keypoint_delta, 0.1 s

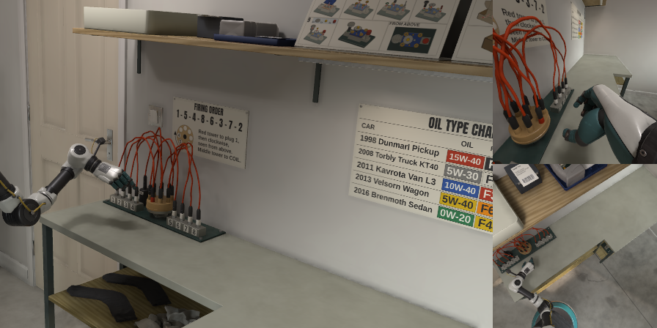R -416 637 2020, 55 75 36, 72 -22 -66, 32, tips 15 15 125, 15 79 126, 6 43 74, -10 41 66, -21 39 60. Base. Camera 1595, 2 25 97, 100 -6 0

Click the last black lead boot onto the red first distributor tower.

R471500465497502503503500497t500500500i500500500m500500499r500500500l500500500 B500500500
